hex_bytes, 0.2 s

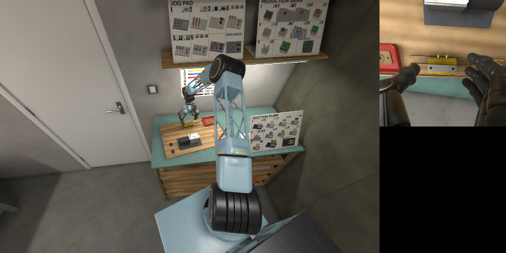R -7 910 880, -2 100 -2, -96 -2 -28, 94, tips 0 -60 176, 30 56 178, 0 57 178, -30 57 178. Camera 1916, 0 75 66, 100 0 0

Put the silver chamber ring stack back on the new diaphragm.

75F7FC8F280080080062D800800800800800800800800800800800800
